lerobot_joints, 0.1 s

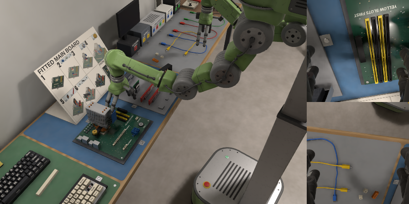R joints 6 -20 80 56 113 156 -3, 479 -237 159, 0 0 -100, -34 94 0, 126, tips 18 -74 147, 18 74 147, -18 74 147, -18 -74 147. L joints 18 19 20 66 131 132 21, 557 352 51, 1 0 -100, 3 100 0, 126, tips 16 73 147, 18 -74 147, -18 -74 146, -18 74 147. Torso joints 742. Base. Camera -147 958 930, 46 -56 -69, -78 -63 -2
{"right_j1.pos": 5.6, "right_j2.pos": -19.9, "right_j3.pos": 79.9, "right_j4.pos": 56.0, "right_j5.pos": 112.5, "right_j6.pos": 156.4, "right_j7.pos": -3.1, "right_grip.pos": 100, "right_thumb_x.pos": 18.4, "right_thumb_y.pos": -73.8, "right_thumb_z.pos": 146.7, "right_index_x.pos": 18.4, "right_index_y.pos": 73.6, "right_index_z.pos": 146.7, "right_middle_x.pos": -18.4, "right_middle_y.pos": 73.6, "right_middle_z.pos": 146.7, "right_ring_x.pos": -18.4, "right_ring_y.pos": -73.6, "right_ring_z.pos": 146.7, "left_j1.pos": 18.3, "left_j2.pos": 19.4, "left_j3.pos": 20.4, "left_j4.pos": 65.7, "left_j5.pos": 131.5, "left_j6.pos": 132.5, "left_j7.pos": 21.4, "left_grip.pos": 100, "left_thumb_x.pos": 16.1, "left_thumb_y.pos": 72.5, "left_thumb_z.pos": 147.3, "left_index_x.pos": 18.4, "left_index_y.pos": -73.8, "left_index_z.pos": 146.6, "left_middle_x.pos": -18.4, "left_middle_y.pos": -73.8, "left_middle_z.pos": 146.4, "left_ring_x.pos": -18.4, "left_ring_y.pos": 74.4, "left_ring_z.pos": 146.8, "t1.pos": 742.0, "forward.pos": 0.0, "left.pos": 0.0, "turn_left.pos": 0.0}

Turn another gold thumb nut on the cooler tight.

{"right_j1.pos": 5.5, "right_j2.pos": -18.8, "right_j3.pos": 79.1, "right_j4.pos": 55.5, "right_j5.pos": 112.7, "right_j6.pos": 156.2, "right_j7.pos": -2.8, "right_grip.pos": 100, "right_thumb_x.pos": 18.4, "right_thumb_y.pos": -73.8, "right_thumb_z.pos": 146.7, "right_index_x.pos": 18.4, "right_index_y.pos": 73.6, "right_index_z.pos": 146.7, "right_middle_x.pos": -18.4, "right_middle_y.pos": 73.6, "right_middle_z.pos": 146.7, "right_ring_x.pos": -18.4, "right_ring_y.pos": -73.6, "right_ring_z.pos": 146.7, "left_j1.pos": 17.3, "left_j2.pos": 26.9, "left_j3.pos": 15.9, "left_j4.pos": 59.6, "left_j5.pos": 134.5, "left_j6.pos": 127.8, "left_j7.pos": 26.7, "left_grip.pos": 100, "left_thumb_x.pos": 18.7, "left_thumb_y.pos": 74.3, "left_thumb_z.pos": 146.8, "left_index_x.pos": 18.4, "left_index_y.pos": -74.7, "left_index_z.pos": 146.2, "left_middle_x.pos": -18.4, "left_middle_y.pos": -73.6, "left_middle_z.pos": 146.3, "left_ring_x.pos": -18.4, "left_ring_y.pos": 74.4, "left_ring_z.pos": 146.9, "t1.pos": 742.0, "forward.pos": -1.0, "left.pos": 0.0, "turn_left.pos": 0.1}
